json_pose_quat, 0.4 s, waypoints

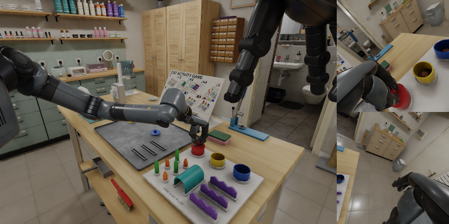R 649 -169 1263, 0 -1 -100, 100 0 0, 96, tips 17 -13 122, 29 106 123, 6 107 125, -18 107 121. L 685 249 934, 3 0 -100, -91 -41 -3, 8, tips 16 -34 123, 24 -58 125, 6 -60 124, -14 -43 56. Camera 493 -353 1319, 11 92 -38, 99 -12 -1
{"right": {"position": [0.649, -0.169, 1.263], "rotation": [0.002, 0.708, 0.707, -0.002], "gripper": 0.096, "thumb": [0.017, -0.013, 0.122], "index": [0.029, 0.106, 0.123], "middle": [0.006, 0.107, 0.125], "ring": [-0.018, 0.107, 0.121]}, "left": {"position": [0.685, 0.249, 0.934], "rotation": [0.007, -0.840, 0.542, -0.014], "gripper": 0.008, "thumb": [0.016, -0.034, 0.123], "index": [0.024, -0.058, 0.125], "middle": [0.006, -0.060, 0.124], "ring": [-0.014, -0.043, 0.056]}}

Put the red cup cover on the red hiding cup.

{"right": {"position": [0.649, -0.169, 1.264], "rotation": [0.002, 0.708, 0.706, -0.002]}, "left": {"position": [0.685, 0.250, 0.934], "gripper": 0.017, "thumb": [0.016, -0.028, 0.123], "index": [0.026, -0.066, 0.125], "middle": [0.006, -0.066, 0.124], "ring": [-0.014, -0.042, 0.058]}}
